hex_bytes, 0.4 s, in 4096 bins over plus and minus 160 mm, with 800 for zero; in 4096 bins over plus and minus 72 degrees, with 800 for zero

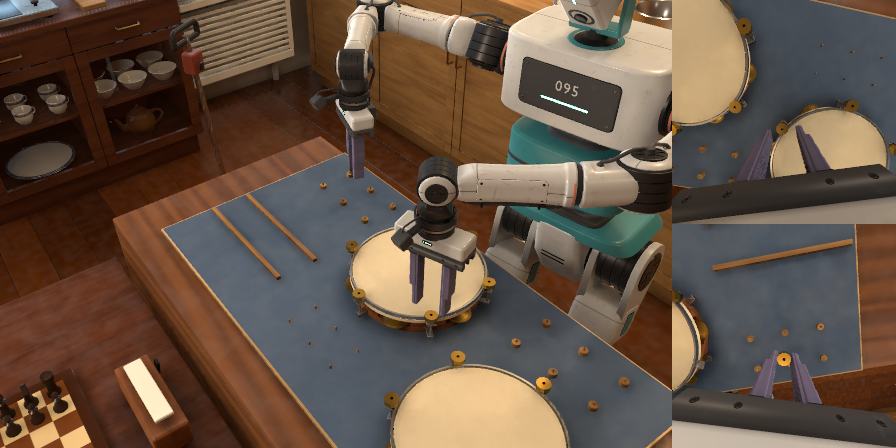R 4 853 1271, 0 100 0, -28 0 96, 24. L 127 849 837, 0 100 0, -81 0 59, 44. Base. Camera 953, -3 62 78, 100 5 0

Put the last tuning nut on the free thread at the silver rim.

754550807800800800E43800800800800800800A87800800800
